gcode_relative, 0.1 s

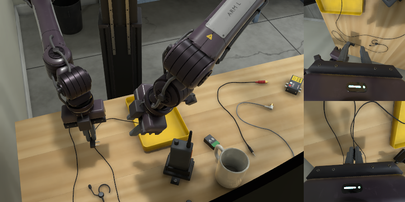R 412 -82 869, 6 8 -100, -11 99 7, 4. L 464 42 984, -23 -42 -88, 94 13 -31, 33. Base. Camera 992 48 1668, -66 5 -75, 6 100 2

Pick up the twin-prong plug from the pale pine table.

T1 G91 G1 X2.8 Y5.8 Z0.7 A0.0 B-5.9 C2.0 S0.1
